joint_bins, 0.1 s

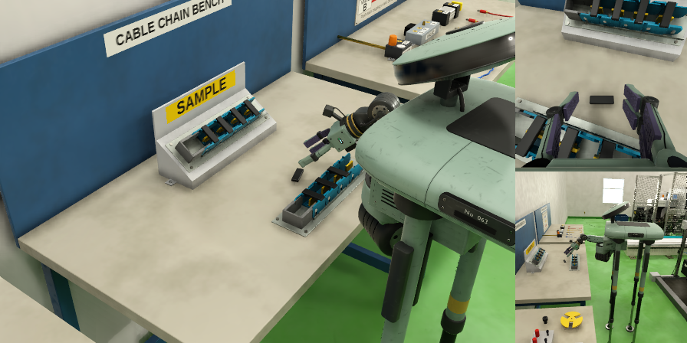R joints 116 91 -74 135 -71 53 -9, 600 -161 84, 65 35 -68, 47 -88 -1, 73. Torso joints 601. Base. Camera -277 866 930, 60 -57 -56, -69 -72 0

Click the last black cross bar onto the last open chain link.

118 141 127 123 130 137 135 155 128 128 128 128
